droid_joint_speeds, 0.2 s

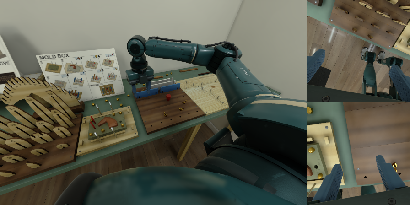R joints 96 45 -88 98 95 -96 59, 476 -205 130, 0 0 -100, -9 -100 0, 58. L joints -25 135 37 91 130 -92 26, 438 325 298, 0 0 -100, 0 -100 0, 110. Torso joints 378. Base. Head -31 43. Camera 100 -43 441, 62 -38 -68, -52 -85 0

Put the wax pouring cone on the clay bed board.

[0.06, 0.63, -0.05, 0.02, -0.04, 0.00, -0.72, 0.47, 0.00, 0.01, 0.01, -0.03, 0.01, -0.02, -0.01, 0.00, -0.009, 0.000, 0.000, 0.00, 0.00, 0.00]
